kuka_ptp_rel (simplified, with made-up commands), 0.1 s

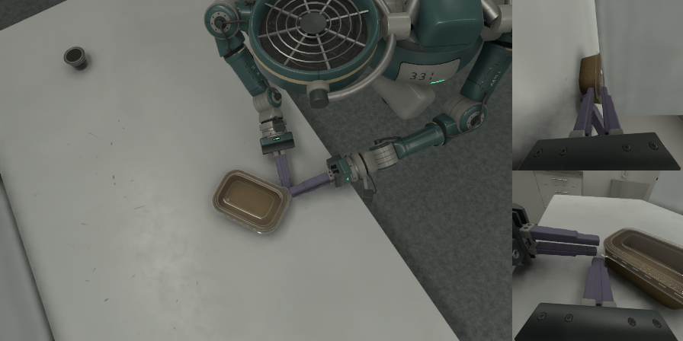R joints 69 105 -126 131 -72 -33 -43, 308 -313 19, 91 17 -37, 19 -98 1, 0. L joints 36 -13 -70 66 -125 8 64, 325 -295 45, 31 -94 -10, 3 -10 99, 13. Torso joints 396. Camera 671 -319 1032, -38 -7 -92, 2 100 -8

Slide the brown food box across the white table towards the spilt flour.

L: PTP_REL {A1 0.75, A2 -0.42, A3 -0.88, A4 -1.08, A5 0.99, A6 -0.83, A7 -0.01}
